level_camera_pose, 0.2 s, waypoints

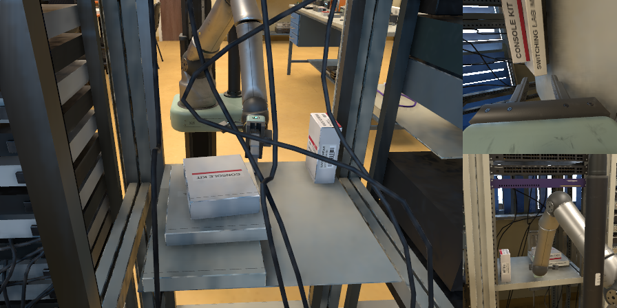R 58 416 818, -6 27 -96, -1 96 27, 47. Base. Camera 468, 0 43 90, 100 -1 0
R514604455494527404499596527047 B500500500

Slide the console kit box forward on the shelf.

R513599458497535406486593535047
